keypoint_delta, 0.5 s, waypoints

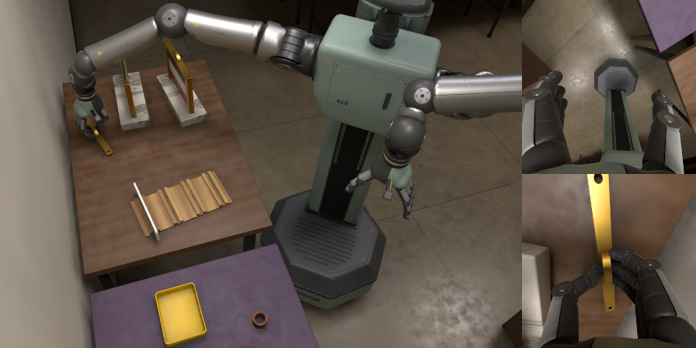R -517 1166 1109, -7 100 -5, -79 -8 -61, 5, tips 0 -15 143, 23 9 147, 0 8 147, -23 8 147. L 341 914 672, 0 100 0, -93 0 36, 126, tips 0 76 145, 23 -74 147, 0 -74 147, -23 -74 147. Base. Camera 1195, 4 78 63, 100 -5 0

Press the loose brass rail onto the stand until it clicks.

R552325575495500498498501513t500534479i500477488m500480489r500478488 L500500500501499501501500501 B500500500
